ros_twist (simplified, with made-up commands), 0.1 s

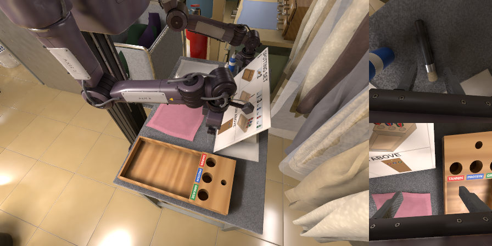R 422 -138 180, 0 0 -100, 0 -100 0, 110. L 495 349 40, 1 3 -100, 80 -60 -1, 50. Base. Camera 448 -479 701, -22 52 -83, 95 30 -6

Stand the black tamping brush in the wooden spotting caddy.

right_twist: {linear: {x: 0.000, y: 0.000, z: 0.000}, angular: {x: 0.00, y: 0.00, z: 0.00}}
right_gripper: {position: 0.110}
left_twist: {linear: {x: 0.003, y: 0.001, z: -0.080}, angular: {x: 0.02, y: -0.02, z: 0.00}}
left_gripper: {position: 0.010}
cmd_vel: {linear: {x: 0.000, y: 0.000}, angular: {z: 0.00}}
